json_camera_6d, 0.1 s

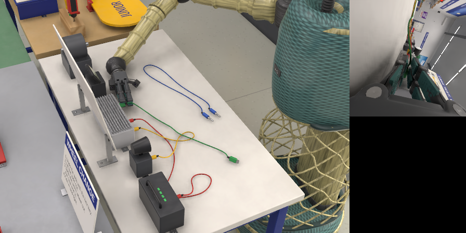R -193 -61 1969, 26 67 -70, 4 -73 -68, 10. Camera 1313, 2 -74 -67
{"arm": {"position": [-0.193, -0.061, 1.969], "rotation": [0.966, -0.149, 0.211, 0.036, -0.731, -0.681], "gripper": 0.010}}

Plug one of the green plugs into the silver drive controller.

{"arm": {"position": [-0.201, -0.059, 1.966], "rotation": [0.969, -0.140, 0.206, 0.039, -0.731, -0.681], "gripper": 0.006}}
